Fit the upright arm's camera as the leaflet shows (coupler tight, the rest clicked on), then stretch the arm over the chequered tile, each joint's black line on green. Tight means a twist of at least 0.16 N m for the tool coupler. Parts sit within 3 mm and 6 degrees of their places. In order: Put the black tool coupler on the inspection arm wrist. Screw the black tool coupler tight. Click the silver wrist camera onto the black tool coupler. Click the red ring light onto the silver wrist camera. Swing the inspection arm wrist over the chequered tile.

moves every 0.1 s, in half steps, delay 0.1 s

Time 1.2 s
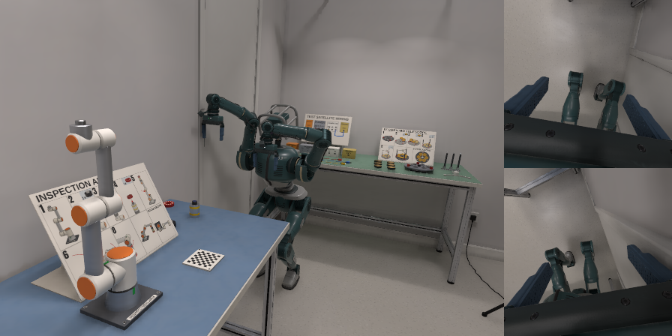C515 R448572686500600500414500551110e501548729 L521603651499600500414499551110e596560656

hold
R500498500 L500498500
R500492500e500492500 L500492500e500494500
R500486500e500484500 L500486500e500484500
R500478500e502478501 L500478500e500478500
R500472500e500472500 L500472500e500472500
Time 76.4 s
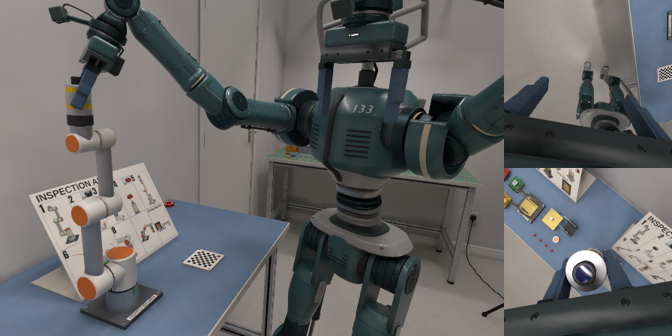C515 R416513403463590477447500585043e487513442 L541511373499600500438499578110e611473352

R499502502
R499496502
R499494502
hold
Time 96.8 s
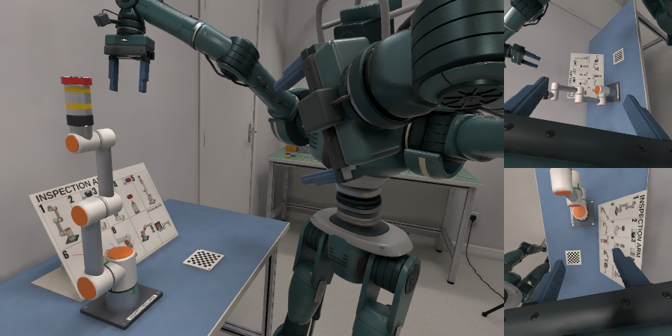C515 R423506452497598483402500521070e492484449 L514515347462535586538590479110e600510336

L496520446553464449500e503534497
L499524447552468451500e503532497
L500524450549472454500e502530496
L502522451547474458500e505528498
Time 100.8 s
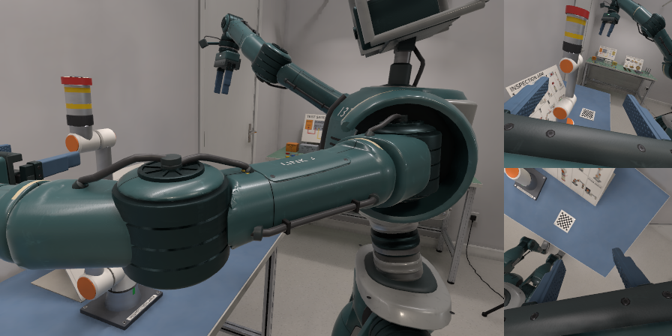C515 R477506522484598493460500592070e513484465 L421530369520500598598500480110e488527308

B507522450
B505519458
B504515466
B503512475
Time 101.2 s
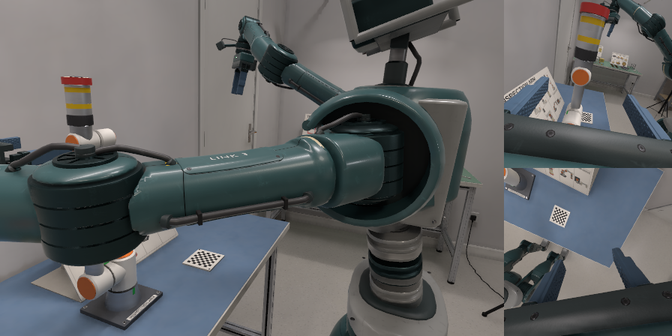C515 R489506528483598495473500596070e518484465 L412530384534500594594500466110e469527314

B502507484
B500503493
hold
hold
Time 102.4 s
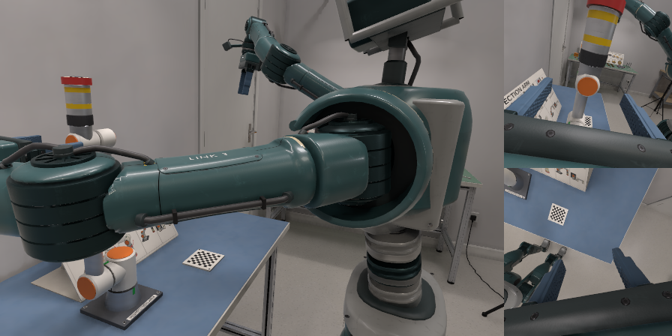C515 R493506529483598496477500597070e519484465 L414531396537500593593500463096e463527317

L527502567
L520502553
L511502529
L504502511
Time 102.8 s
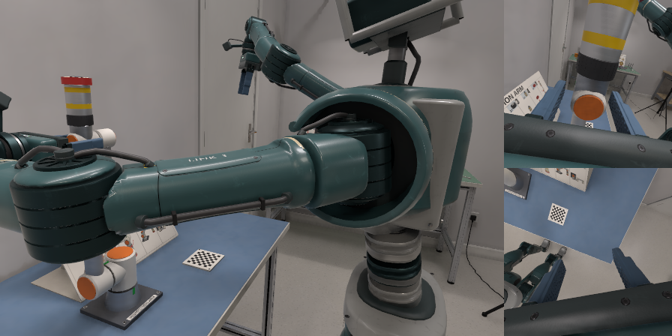C515 R493506529483598496477500597070e519484465 L419531409537500593593500463062e462528318

hold
L500500500500500500466
hold
hold
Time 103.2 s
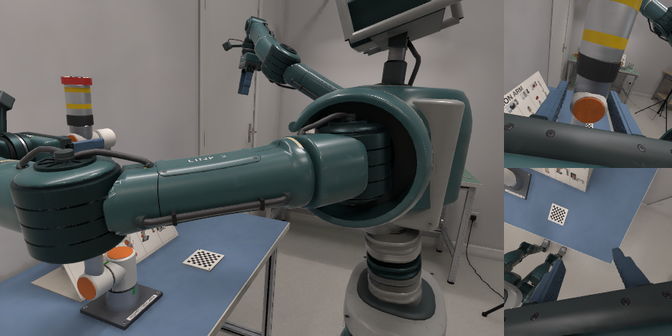C515 R493506529483598496477500597070e519484465 L419532410536500593593500464054e462529318

hold
hold
hold
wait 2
L505500498500490500500
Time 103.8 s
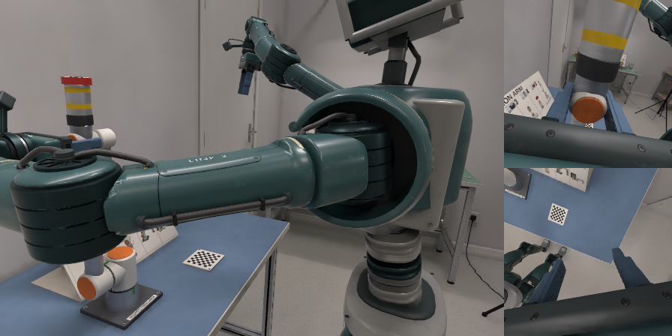C515 R493506529483598496477500597070e519484465 L419532410536500593593500464042e462529318

L511500496500478500500
L517500497500468500500
L521500496501462498500
L522502499501460498500
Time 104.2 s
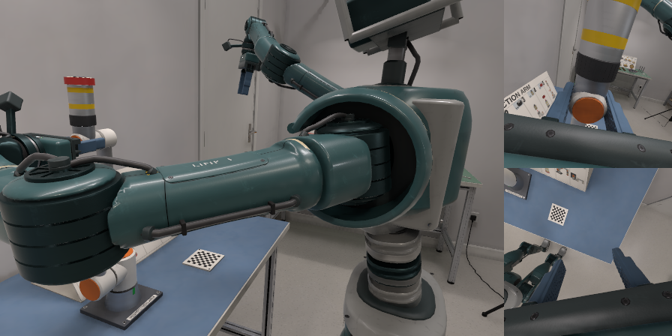C515 R493506529483598496477500597070e519484465 L421532409524500597597500476042e467528309

L522502499501460498500
L523502502501462498500
L523502503501462498500
L521502507501462498500
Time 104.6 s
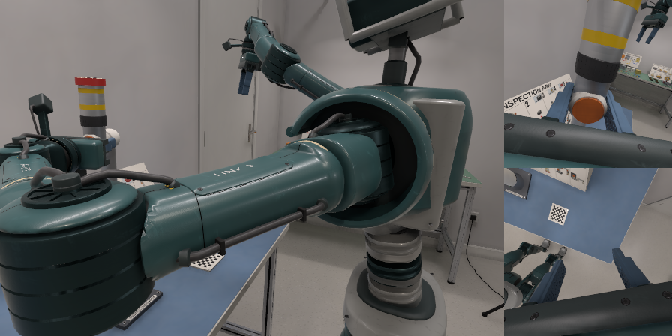C515 R493506529483598496477500597070e519484465 L425531408495500600600500505042e476528296

L522500510503460499500
L521502512501460498500
L522502514501462498500
L520504515501464498500
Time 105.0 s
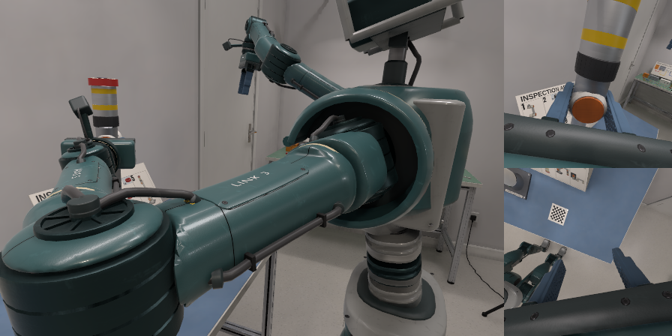C515 R493506528483598496477500597070e519484465 L429531409466500594594501534042e482530290

L519504517501464498500
L518504519501462498500
L517504521501462498500
L514504522501464498500
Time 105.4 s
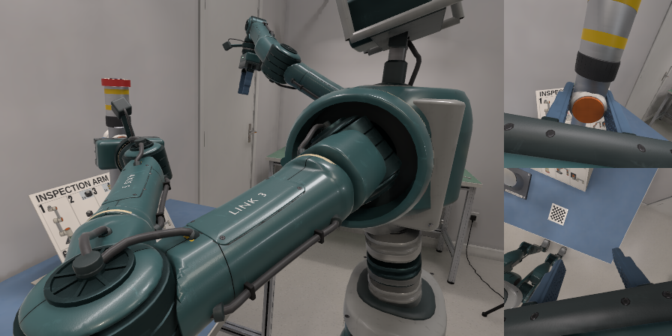C515 R493506529483598496477500597070e519484465 L433531410440500580580501560042e481539293

L514502524500464500500
L511502525500464500500
L511502525500464500500e465554605
L508502526500462500500e468548613
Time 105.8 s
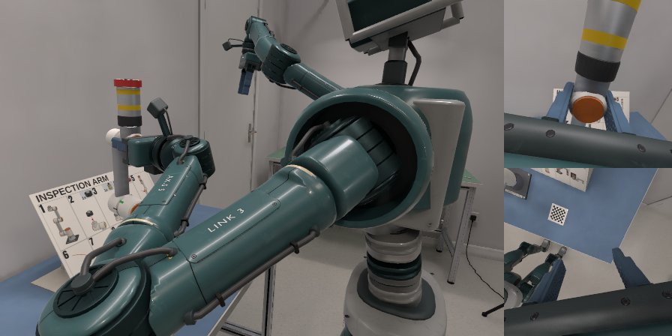C515 R493506528483598496477500597070e519484465 L436531413420500560560501580042e474551308

L507502529500464500500e474540613
L511504540489476506500e480522599
L515504550475490511500e483504578
L519506561468500514500e485494563
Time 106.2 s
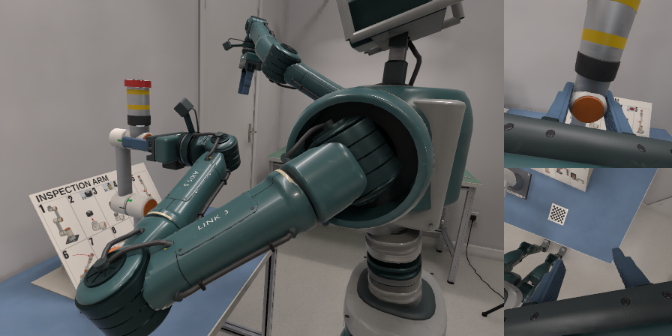C515 R493506528483598496477500597070e519484465 L439531417407500538538504593042e468559331

L521508566466504513500e487490560
L523512567466506513500e488488556
L523512567464508512500
L524512565463508514500
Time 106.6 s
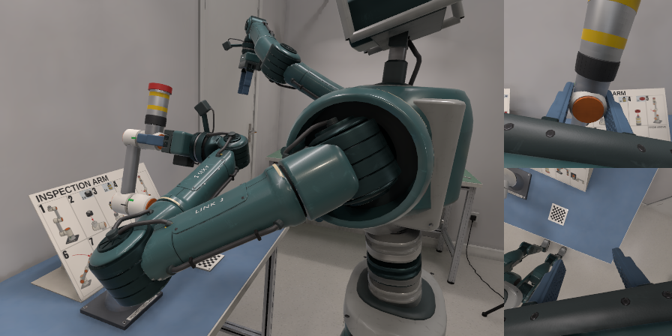C515 R493506528483598496477500597070e519484465 L443533427406500535533531589042e465557344

L525512566463508514500
L528512569466510513500
L533514578466510513500e498482558
L540524592463510514500e505482572
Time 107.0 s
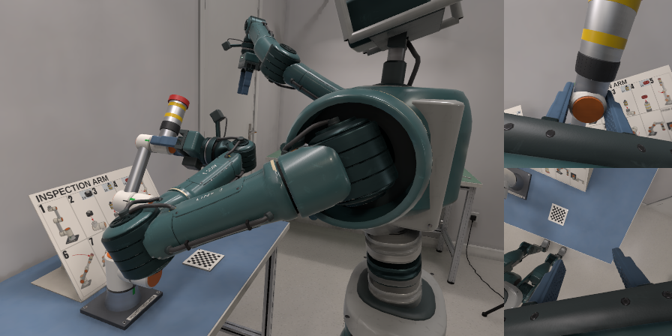C515 R492506528483599496477500597070e519484465 L446537438406500534528556578042e465555355

L546534604460512515500e515488581
L551544606461512513500e523496582
L551550601463512514500e529500578
L551560597464510512500e535502574
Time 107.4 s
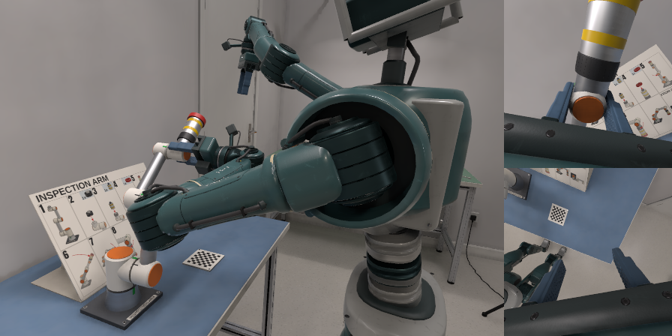C515 R492506528483599496477500597070e519484465 L452546455406499534521578559042e467553371

L552566591464510512500
L550572585464508512500
L547574578467508511500
L540562562474506510500
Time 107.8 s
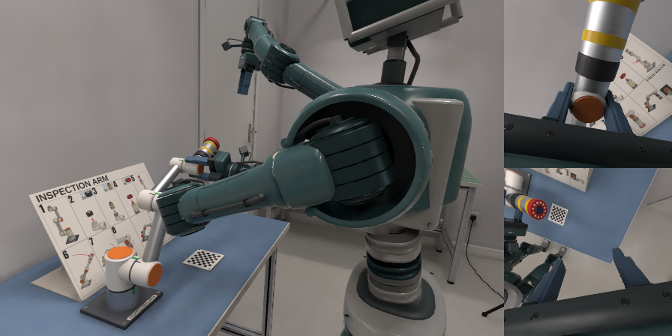C515 R492506528483599496477500597070e519484465 L459560471407499536513593536042e475555385

L536546547482506507500
L528524530490506502500
hold
L521498516
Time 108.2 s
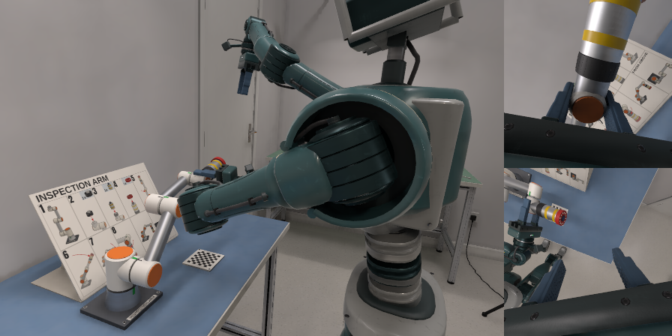C515 R492506528483599496477500597070e519484465 L462570478407500537508598520042e481557391

hold
L521498516
L529506519497506501500
L532518521492504503500
L524534515482502507500e517504516
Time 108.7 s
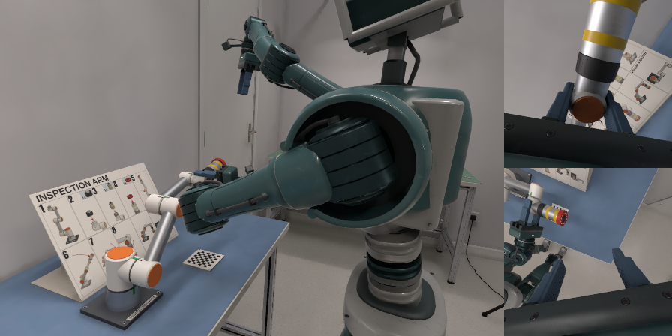C515 R492506528483599496477500597070e519484465 L462571478407500537508598519042e482558391

L510544507474498510500e514502513
L504544502471498511500
L503538499470498513500
L503524499446498522500
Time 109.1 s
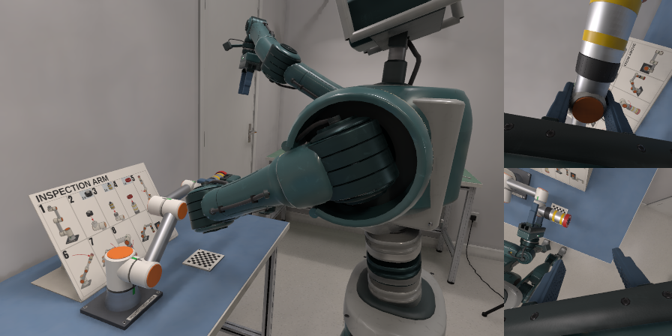C515 R493506529483598496478500597070e519484465 L464579480407500538502600503042e484558393

L503510499419498534500
L501504498405498541500e495464522
L501502498403498542500
L499500497404498543500
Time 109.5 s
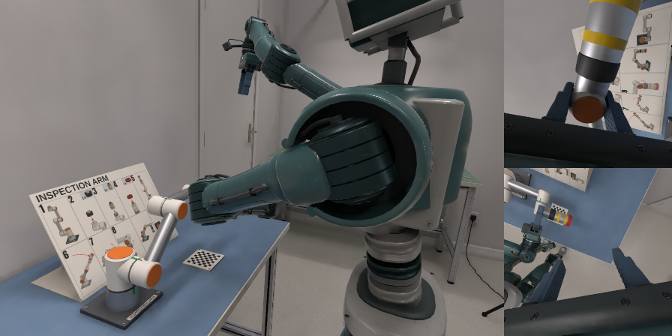C515 R493506529483598496477500597070e519484465 L464582480407501538483587454042e484554396

L499498497404500543500e500478511
L499498497404500543500e502494505
L499498497410500541500e500496500
L498498499442502527500
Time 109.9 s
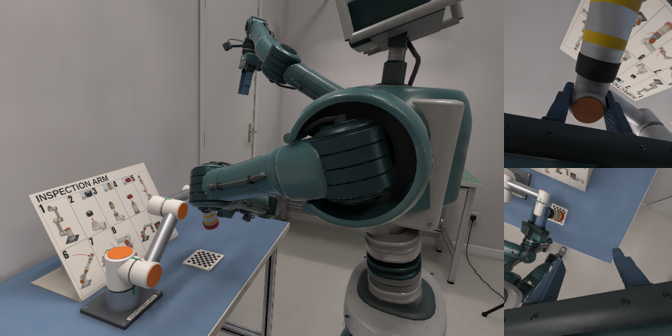C515 R493506529483598496477500597070e519484465 L464582480407502537466530411042e483549399

L498498499477502512500
hold
hold
L500492500498502504500
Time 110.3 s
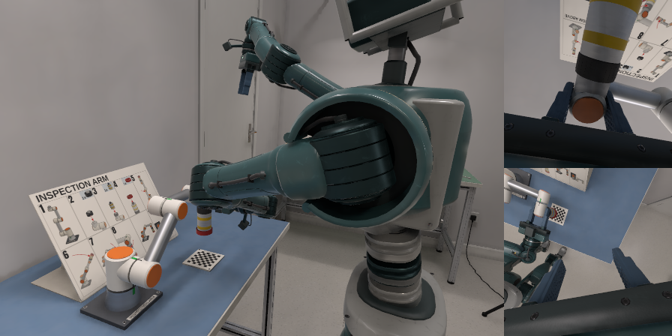C515 R493506529483598496477500597070e519484465 L464582480407501536464502407042e484549399

L500486500
hold
hold
hold
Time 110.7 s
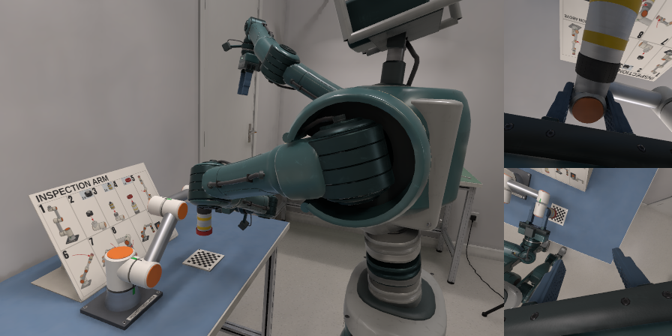C515 R492507529483598496477500597070e519484465 L464582480407501536464501407042e483548399

L500488500500502504520
hold
L500496500
L500504500498500499500
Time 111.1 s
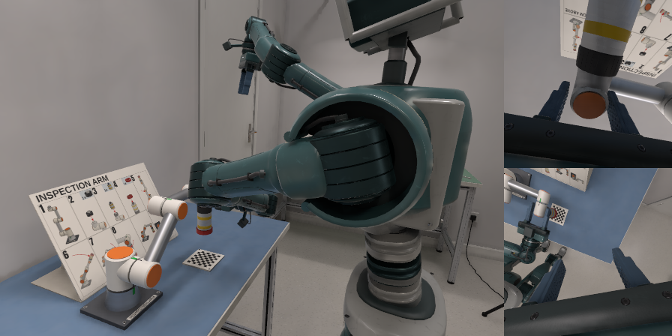C515 R493506529483598496477500597070e519484465 L464580480407499537463501407058e483547399

hold
hold
L513502495
L534502487e502516495
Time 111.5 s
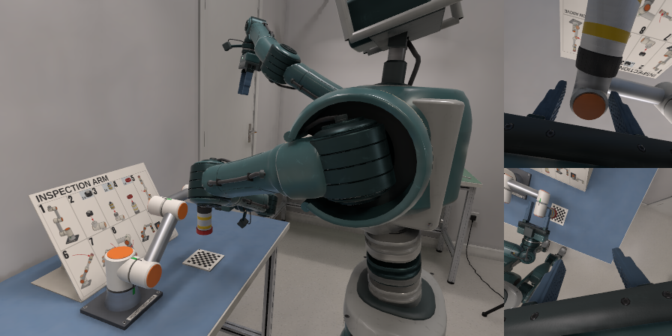C515 R493506529483598496477500597070e519484465 L464580480407500536464501407062e483547399

L555502479500502500505e507532490
L571502473e513544486
L577500470e521550487
L575502470e527554488
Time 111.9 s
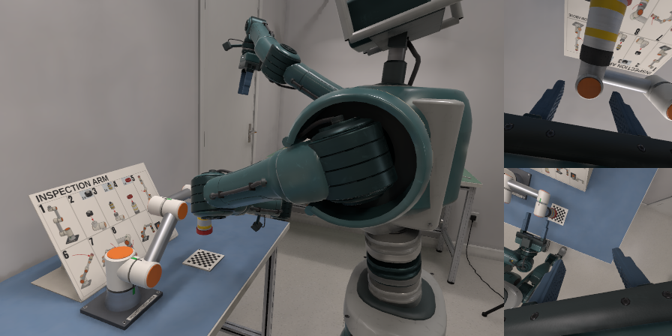C515 R493506529483598496477500597070e519484465 L477580475407500537463501407067e484553398

L564500474499498502503e528548491
L550500481e526540492
L531500490502500501500e518528493
L513500495
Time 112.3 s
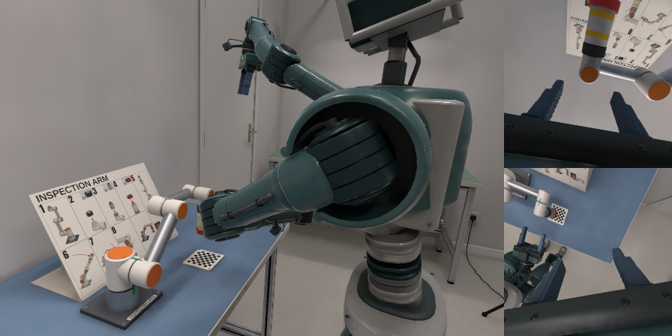C515 R493506529483598496477500597070e519484465 L489580470407500537463500407070e490563395

hold
hold
hold
hold
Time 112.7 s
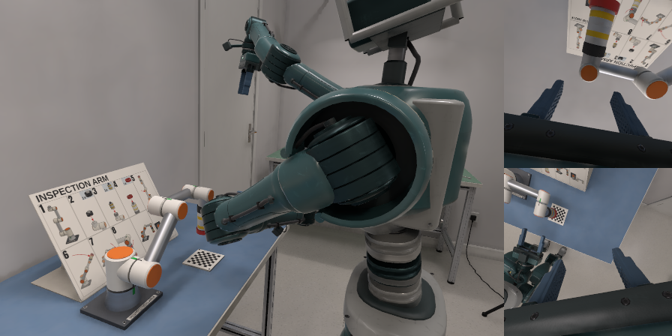C515 R493506529483598496477500597070e519484465 L490580469407500537463501407070e491565395

hold
hold
hold
hold
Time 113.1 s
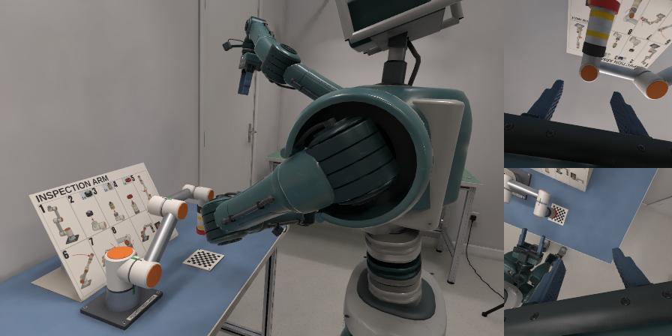C515 R493506529483598496477500597070e519484465 L490580469407500537463501407070e491565395

done
